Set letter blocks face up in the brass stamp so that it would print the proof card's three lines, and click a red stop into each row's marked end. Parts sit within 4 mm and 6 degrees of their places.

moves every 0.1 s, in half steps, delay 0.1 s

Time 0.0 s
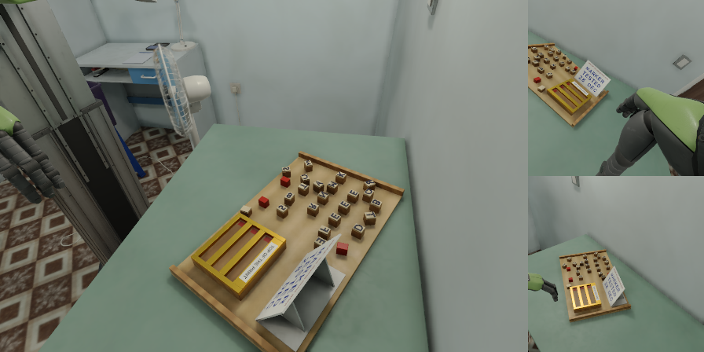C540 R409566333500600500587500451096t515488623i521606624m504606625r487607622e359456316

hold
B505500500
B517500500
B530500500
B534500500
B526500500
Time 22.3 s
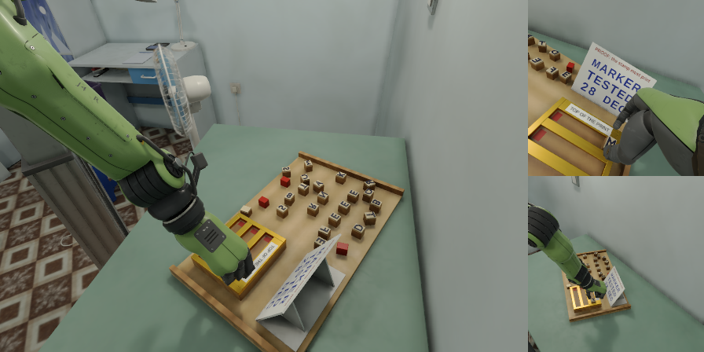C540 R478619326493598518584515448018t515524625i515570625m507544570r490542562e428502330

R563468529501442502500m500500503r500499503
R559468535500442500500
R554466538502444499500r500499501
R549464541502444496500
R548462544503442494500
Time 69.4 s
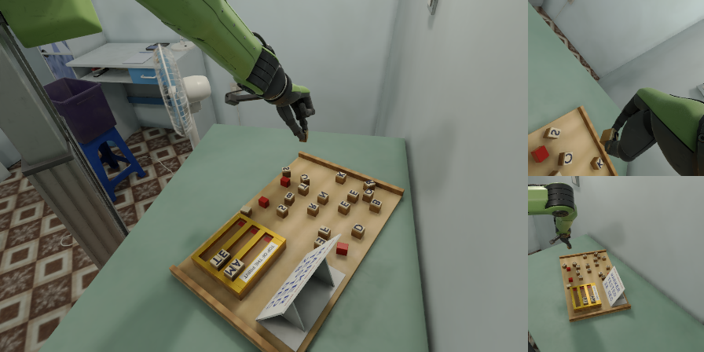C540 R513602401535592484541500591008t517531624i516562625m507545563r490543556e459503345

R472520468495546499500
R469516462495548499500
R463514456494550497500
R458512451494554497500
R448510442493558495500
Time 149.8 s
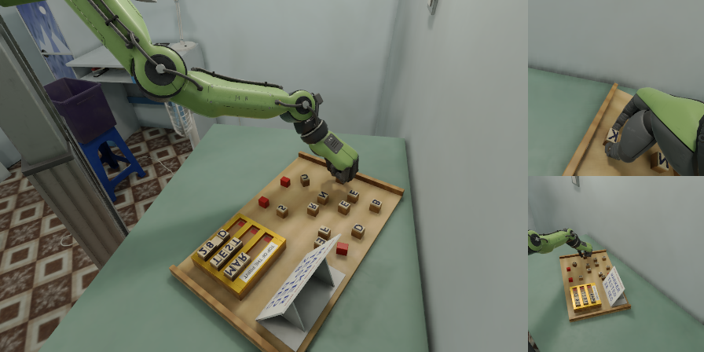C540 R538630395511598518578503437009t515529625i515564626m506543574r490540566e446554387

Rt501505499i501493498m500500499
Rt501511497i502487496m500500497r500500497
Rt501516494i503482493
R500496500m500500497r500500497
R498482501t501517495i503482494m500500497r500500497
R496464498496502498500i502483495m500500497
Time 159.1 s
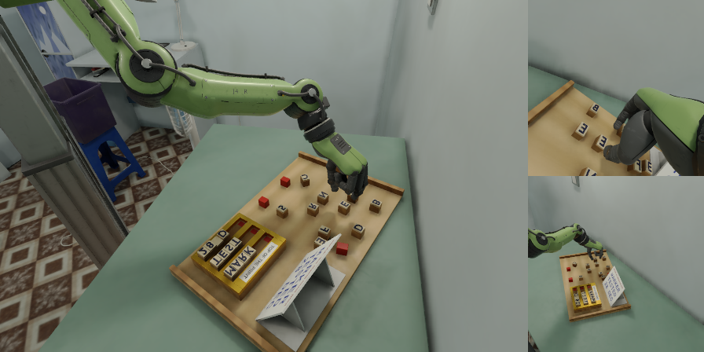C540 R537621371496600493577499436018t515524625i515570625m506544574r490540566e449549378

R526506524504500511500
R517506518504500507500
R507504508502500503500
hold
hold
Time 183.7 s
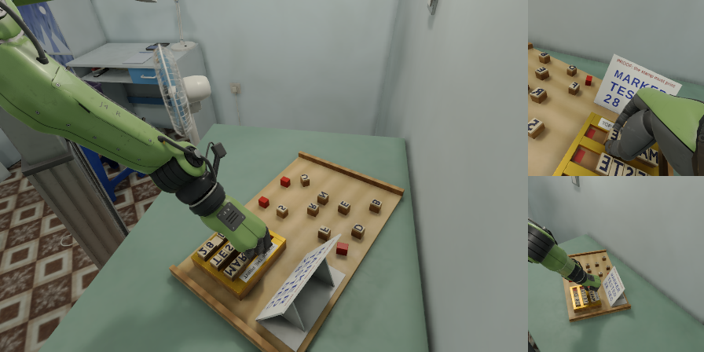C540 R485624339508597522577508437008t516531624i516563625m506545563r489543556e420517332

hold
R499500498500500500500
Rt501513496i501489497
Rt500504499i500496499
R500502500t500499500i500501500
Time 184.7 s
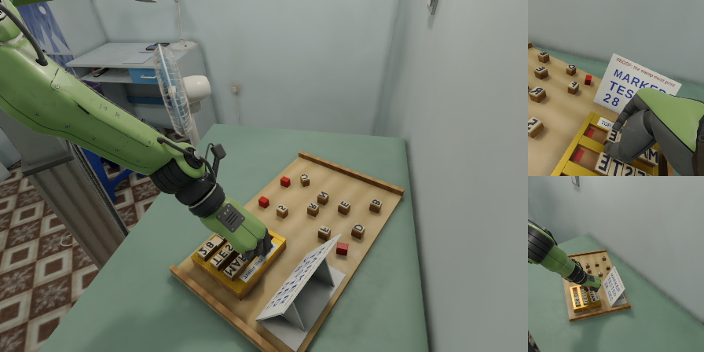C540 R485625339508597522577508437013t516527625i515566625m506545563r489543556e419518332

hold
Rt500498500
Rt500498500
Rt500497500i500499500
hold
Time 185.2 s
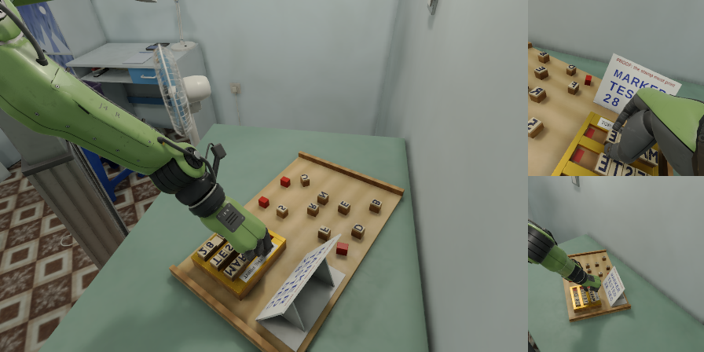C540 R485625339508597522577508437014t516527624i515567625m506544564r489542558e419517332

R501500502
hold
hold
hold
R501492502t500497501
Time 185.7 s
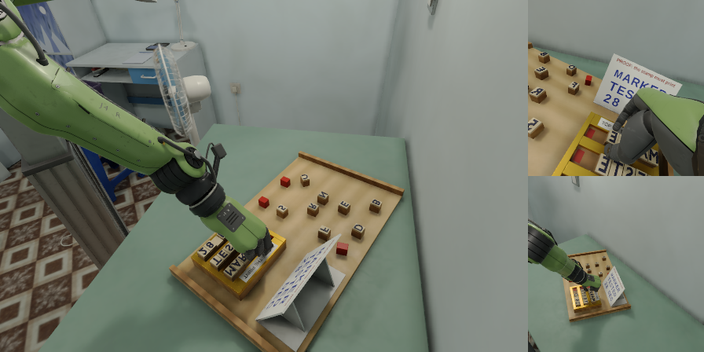C540 R485625339508597522577508437014t516526624i515566625m506544564r489542558e419518332

R501484502t500495501i500503500m500500501r500500501
R506476503497500502500t500497500m500500505r501499504
R517470506493500500500t500500499i500503500m500500504r501499505
R542464513483500494500m500500506r500499506
R561464518475502489500t500501500m500500502r500499505
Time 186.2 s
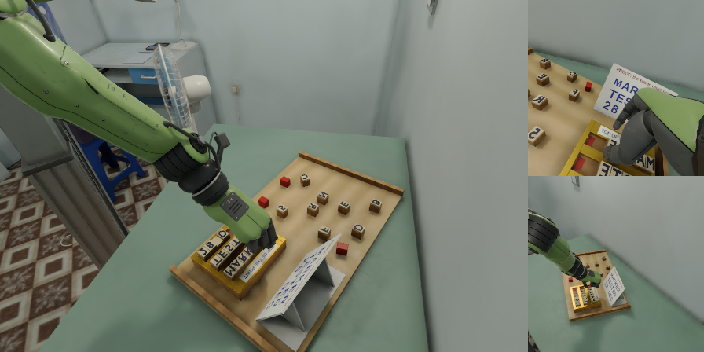C540 R490618341509598515577503437018t516523624i515569625m506544569r490541563e426511331

R558474517475502489500m500500502
R545488513480502493500m500500502
R538496510484504496500
R536500510487506498500m500500502
R534504511488506500500m500500502
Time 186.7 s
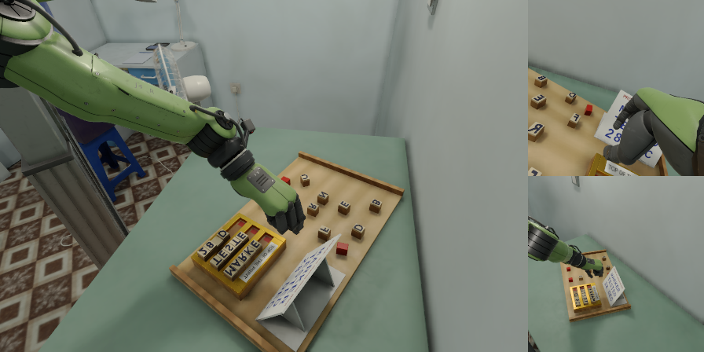C540 R502615344516599497575486435018t516523624i515570625m507544572r490540566e425523336

R535506512488506503500
R537508511487506505500
R537508511490506506500
R538508513491506508500
R539506515492506509500
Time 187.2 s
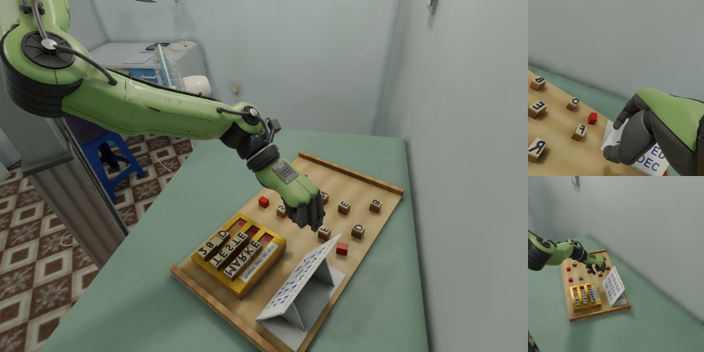C540 R512617347510599486572483432018t516523624i515570625m507544574r490540566e428538347

R543506519493506511500
R547506521496506514500
R549506529499504514500
R550504534502504515500
R551502540505502516500
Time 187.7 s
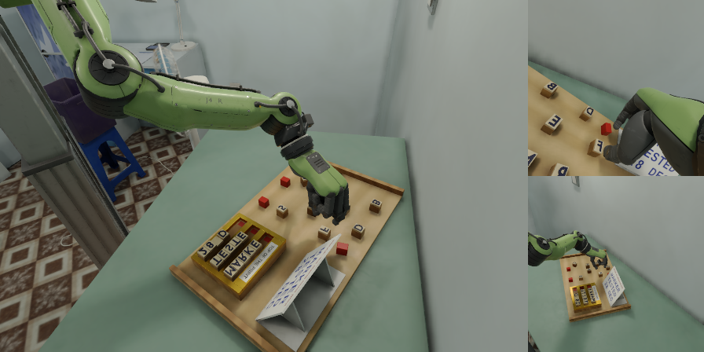C540 R524619354496598483570491429018t516523624i515570625m507544574r490540566e440547364

R549502545505500516500
R543504547507498517500
R535508545507496517500
R525510539507496512500
R514510529507498508500
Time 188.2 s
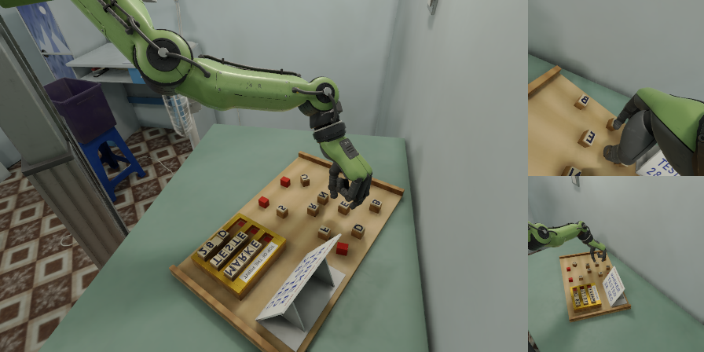C540 R534621366481598489572506431018t516523624i515570625m507544574r490540566e455547382

R505508516503500505500
R500502504501500502500
hold
hold
R500500500
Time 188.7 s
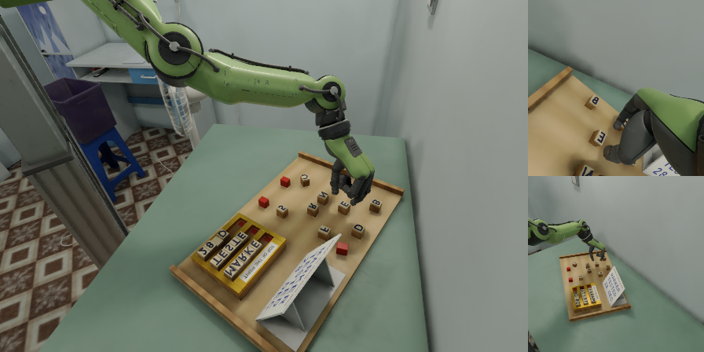C540 R534622368479597491572509431018t516523624i515570625m507544574r490540566e457546384

hold
R502500499
hold
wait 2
R501512502503500501500
R503524505505502501500
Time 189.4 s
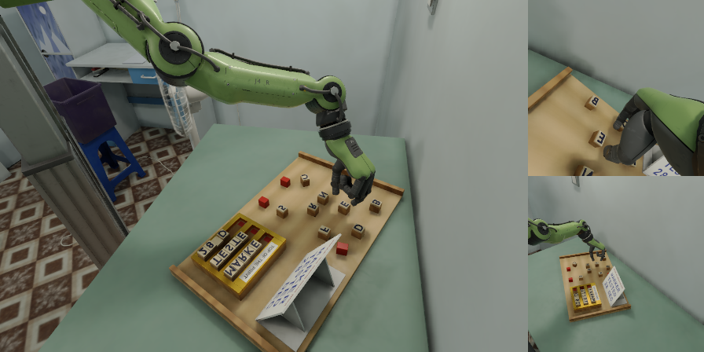C540 R535623368479597491572509431018t516523624i515570625m507544574r490540566e458546385

R506528506506502499500
R504526502506500499500
R500520500504500500500
R500514500503500498500t500504500i500496500
R500512500t500505500
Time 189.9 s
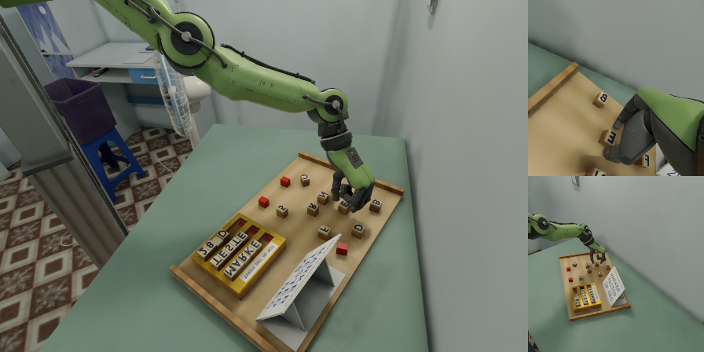C540 R535629369479598497571513431018t516524624i515570625m507544574r490540566e463543390

R500508500502500499500t500505500i500495500
Rt500505500i500495500
Rt499505500i500495500
Rt499500500i500499500
Rt500506498i501494498r500500499
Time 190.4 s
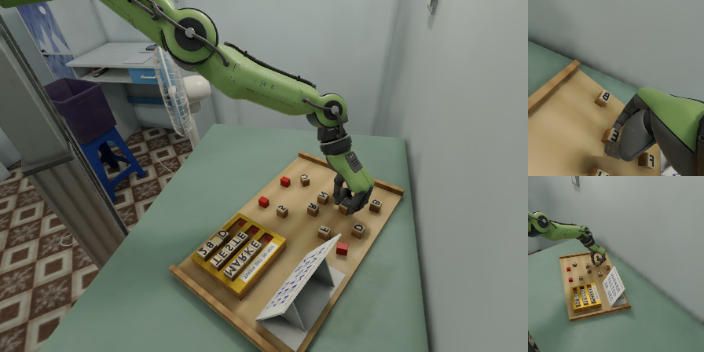C540 R536631369480598498571513431010t515529625i515564626m507544574r490540566e463542391

Rt502513496i502487496m500500497r500500497
Rt502517494i502484494
Rm500500497r500500497
R500494500t501516495i502483494m500500497r500500497
R500486500497500499500i503484495m500500497
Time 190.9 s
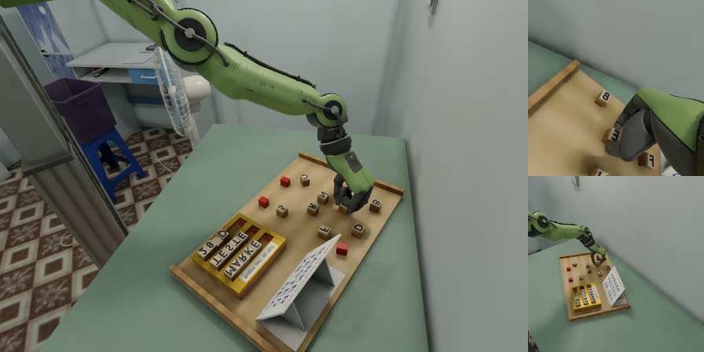C540 R536631369480598498571513431007t515531624i515563625m507544571r490540562e463543391

R500474500494500501500m500500497r500500497
R496464500491500501500t502516495m500500497r500501497
R484458496489498497500
R467456491485498495500m500500497r500501498
R447460489486496492500
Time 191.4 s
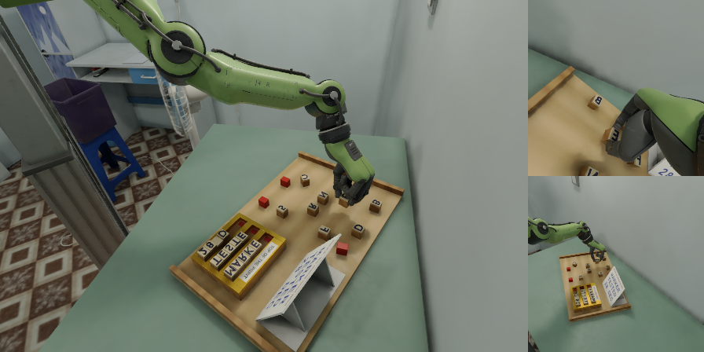C540 R533622368481598490572506431007t515531624i516563625m507544566r490541558e453548380

R432466486486494492500m500500497r500501498
R420476486488494491500
R416482486492496491500
R411486486495496491500m500501499r500501499
R408486488496494493500
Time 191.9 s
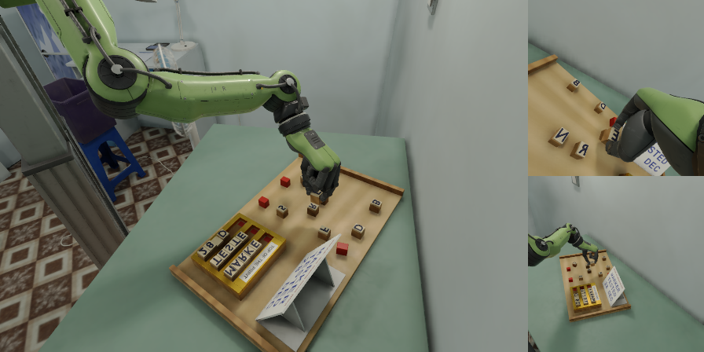C540 R513614363491597479575493434007t515531624i516563625m507544563r490542556e432547358

R405488488499494494500
R404490486500496496500
R406496485502498499500
R410504485504500500500
R418516482508500502500
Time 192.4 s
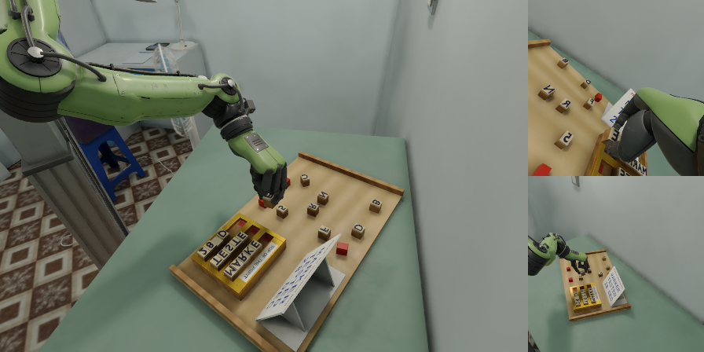C540 R488611358496598478577489437008t515531624i516563625m507545562r490543555e419532339

R426528480509500504500
R440532479509502504500
R455530482509502504500
R474518492
hold
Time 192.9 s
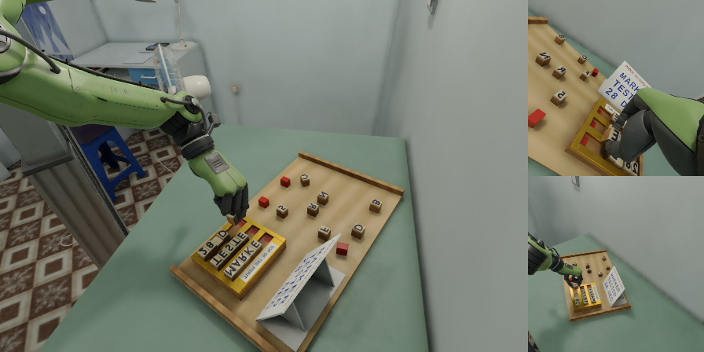C540 R472618353493599486577496436008t515531624i516563625m507545562r490543555e413525334

R498502501
hold
R500502500
R500510500501500502500
R499518498
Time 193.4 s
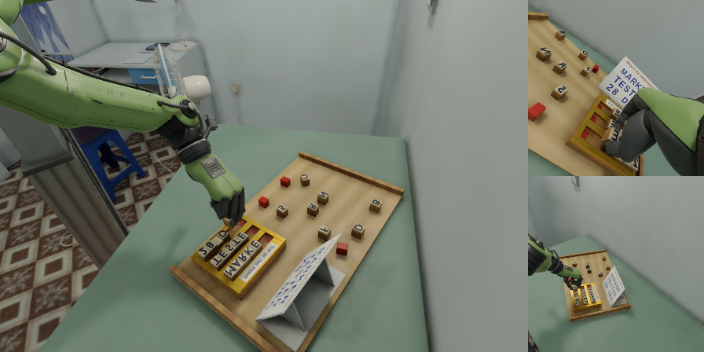C540 R471618353493599487577497436008t515531624i516563625m507545562r490543555e413526335

R499520498501500502500t503516495
R500518500501500502500
R500512500
R500508500
R499504503500500500500
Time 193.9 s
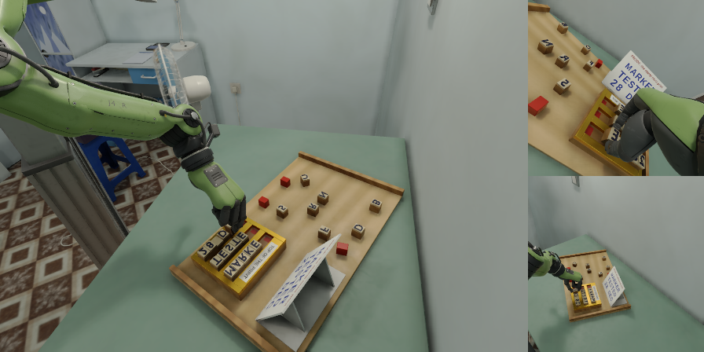C540 R471623352491599488577499436008t516531624i516563625m507545562r490543555e411530337

R498502504
R496502505500500500500
R495502503
R496504500500500500500
R495504496
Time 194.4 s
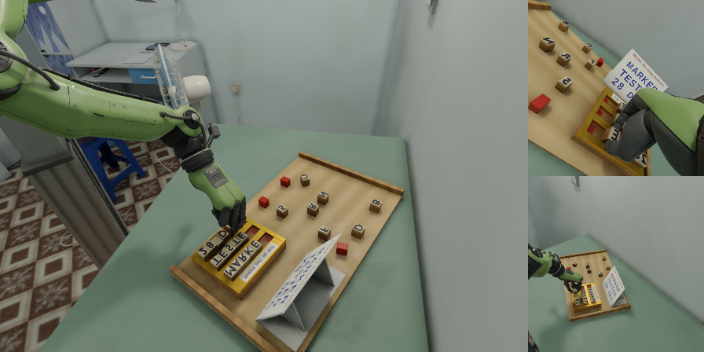C540 R471624353490599488577500436008t516531624i516563625m507545562r490543555e410531337

R495504496
R496504493
hold
hold
hold
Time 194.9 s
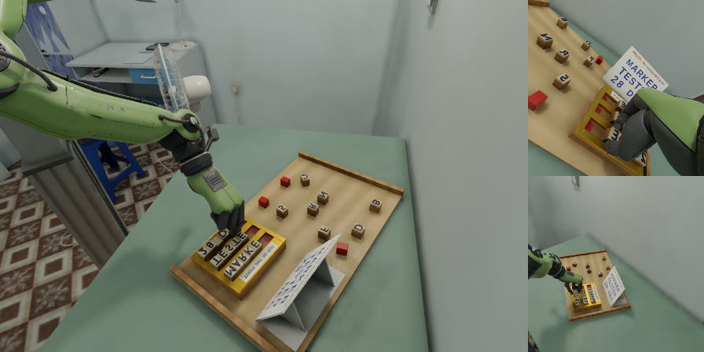C540 R470625352490599488577500436008t517531624i516563625m507545562r490543555e410530337

R501500502500500500500t501508498i501491497
R501502502t500501500i500499500
Rt500498500i500502500
Rt500497500i500503500
Ri500503500
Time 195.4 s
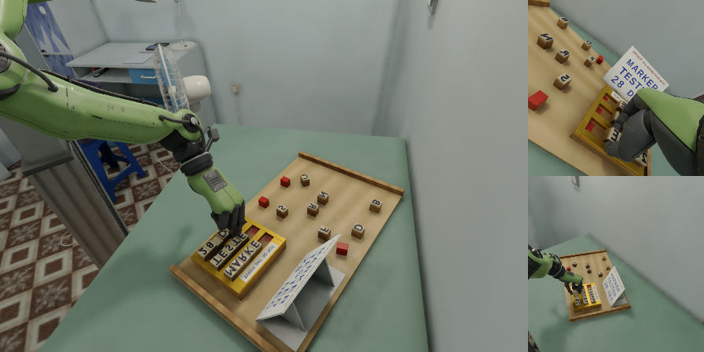C540 R470625352490599488577500436011t516529624i516564625m507545562r490543555e410531337

hold
hold
Ri500503501
Ri500504501
R500494500
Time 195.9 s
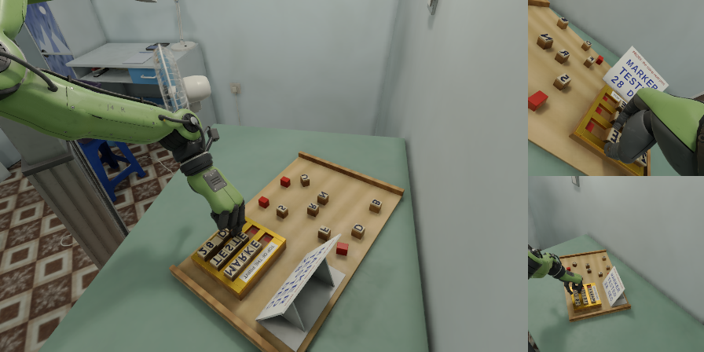C540 R470625352490599488577500436012t516528624i516565625m507545562r490543555e410531337

R501486502499500498500t500498500i500507500m500500501r500500501
R509474508496498498500t500497500i500506499m500499505r500498505
R521462516495498496500t499497500i499503499m500498507r500497506
R540460525494496494500t499498500i499501500m500498508r500497507
R561466534494494494500i499499500m499500506r500499506
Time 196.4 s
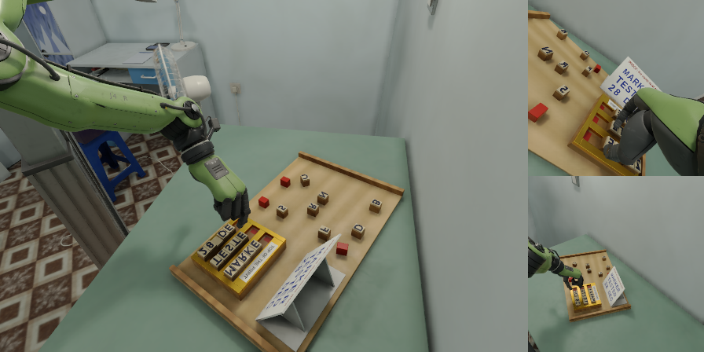C540 R475617355494599485578495437017t516525624i515571625m507543569r490540561e414528336

R581482536495496496500m499501505
R593498534498496497500i500499500m500500502
R599510528m500500502
R598516522503498498500r500500501
R592518519
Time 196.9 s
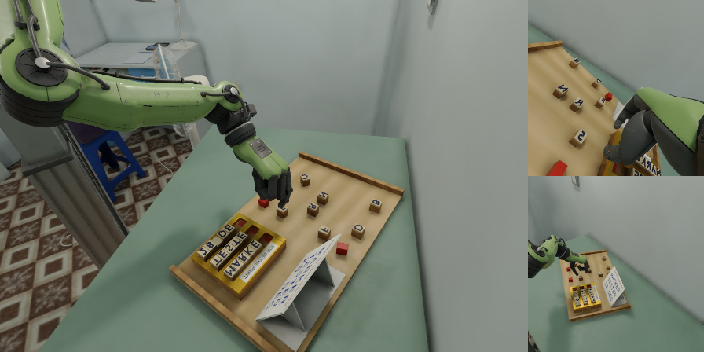C540 R500617364497599484580493440018t515524624i515571625m506543574r490540565e423543350

R580518511504500500500
R564518507504500500500
R546516504504500500500
R523508500
R506502499
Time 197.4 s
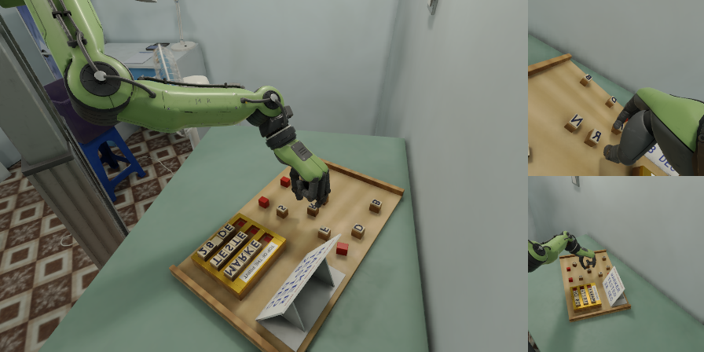C540 R515622366496599487579495439018t515524624i515571625m506543574r490540566e432550361

hold
hold
hold
hold
R507512508503498501500
R512524514504498502500
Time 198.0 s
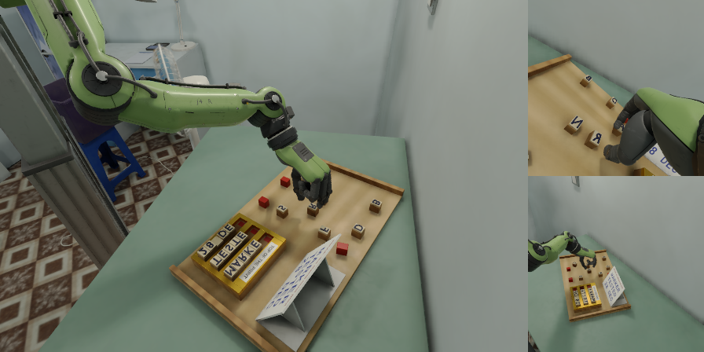C540 R515622366497599487580495440018t515524624i515571625m506543574r490540566e432550362

R511528512504498502500
R507524508504500502500
R502520503503500501500
R500516500503500501500t500503500i500496500
R499512498t499504500i500490500
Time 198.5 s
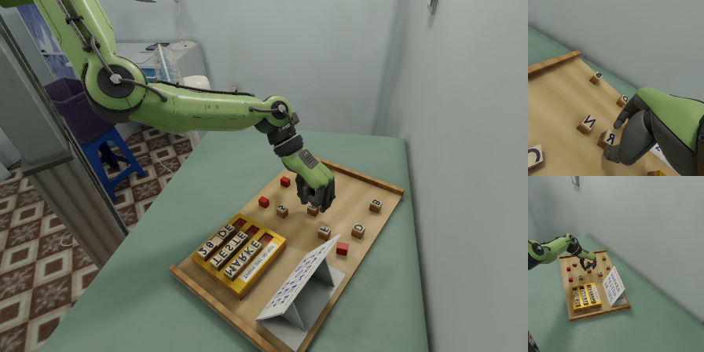C540 R517629369494599491580499440018t515524624i515571625m506543574r490540566e434553367

R500508500i500493500
Rt500503500i500495500
Rt500503500i500497500
Rt500499500i500498500
Rt501505499i501492498m500500499r500501499
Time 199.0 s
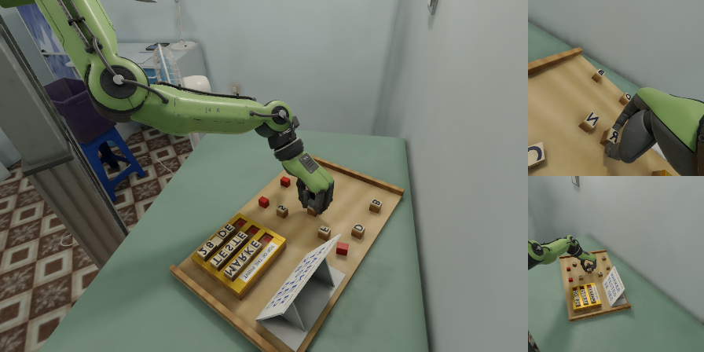C540 R517630369494599491580500440010t515528624i515563626m506543574r490540566e434553368

Rt501512496i502486495m500500497r500500497
Rt502517495i503484494
R500498500m500500497r500500497
R498484501497500499500t501517495m500500497r500500497
R496466498496500498500i502485495m500500497
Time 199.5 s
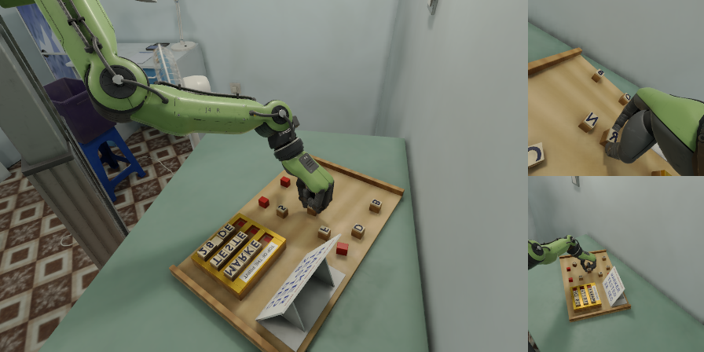C540 R517629369494599491580499440008t515529624i516560625m506543570r490540562e434553367

R488452486494500494500m500500497r500500497
R475444473492500491500t502517495m500500497r500501497
R453446455493502488500
R436452445493502488500m500500497r500501497
R426462443494500490500
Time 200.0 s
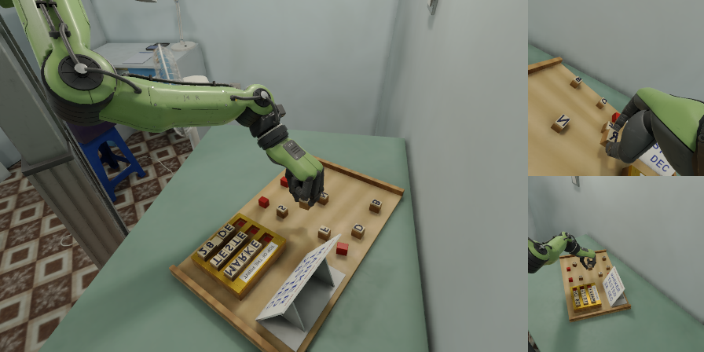C540 R508615359504599484579487440008t515529624i516561625m506544566r490541558e426541349

R426472448498500492500m500500497r500501498
R434486453
R440496461500504500500
R451500468m500501499r500501499
R463500475501502502500
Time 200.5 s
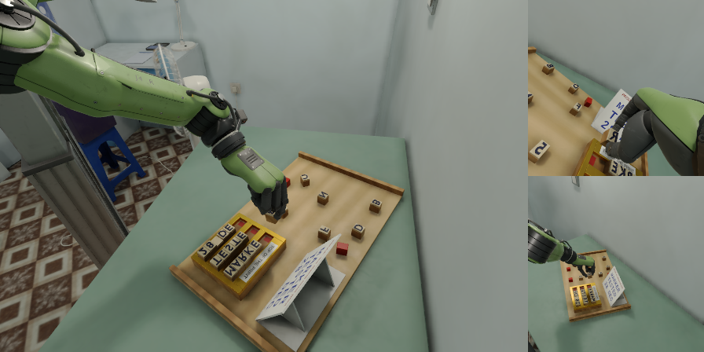C540 R492611347507598483578485439008t515529624i516561625m506544563r490542556e424519334

R478502485501502502500
R491502496
hold
hold
R500502500
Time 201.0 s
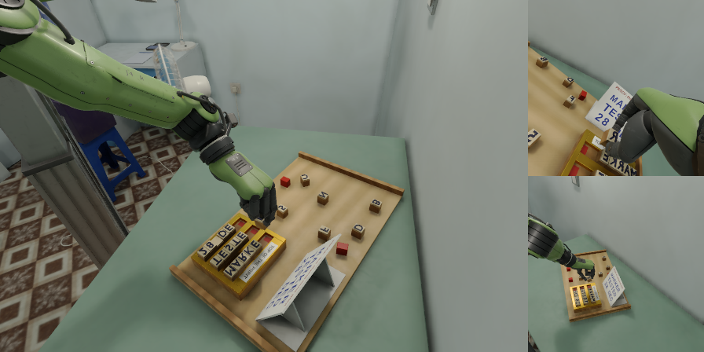C540 R489611345506599484578485439008t515529624i516561625m507545563r490543555e424517333

R500510500e500510500
R500524500e500524500
R500534500e502532499
R500530500e502530499
R498516501e503516498
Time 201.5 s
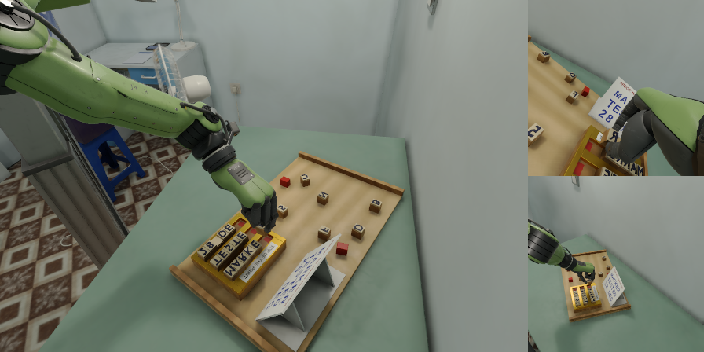C540 R489617345506599484577485438008t515529624i516561625m507545563r490543555e424523333

R498504501
hold
hold
hold
R500510500501498502500
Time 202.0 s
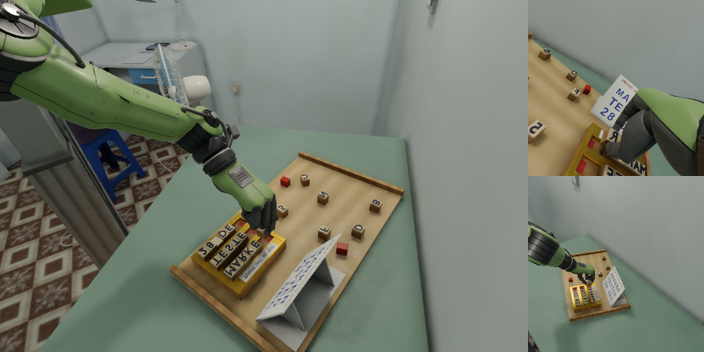C540 R489618345506599484577485439008t515529624i516561625m507545563r490543555e424523333

R500520500500498504500
R500522500500498504500
R499518498
R500512500501500502500t503516495
R501508502
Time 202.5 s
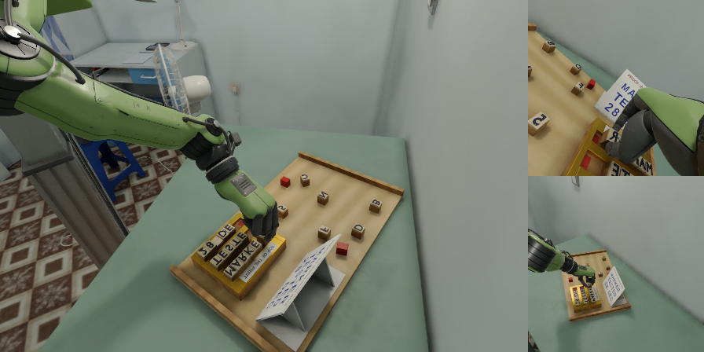C540 R489623344503599485579488439008t515529624i516561625m507545563r490543555e421529335

R498504501
R495502503
R495502503500500500500
R495502503
R496504500500500500500
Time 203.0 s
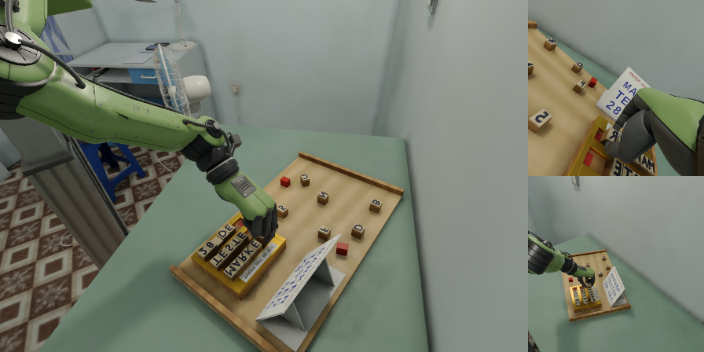C540 R488623345502599485579489439008t516530624i516561625m507545563r490543555e420530335

R496506498
R497504495500500500500
R497502495
R497502495
hold
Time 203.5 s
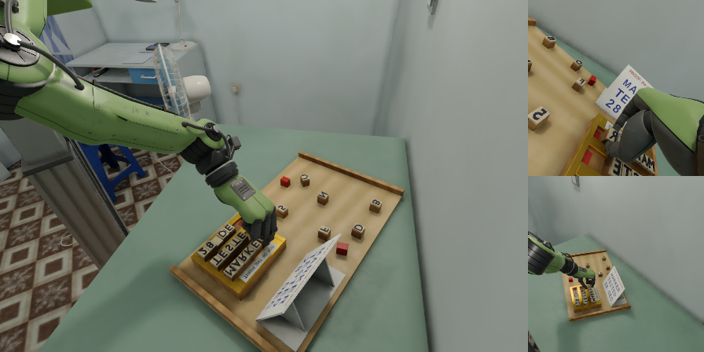C540 R487624344502599485579489439008t516530624i516561625m507545563r490543555e420530335

R500500500
hold
Rt501515496i503483494
hold
R500502500500500500500t500508498i501491497
R501504502t500501500i499500500
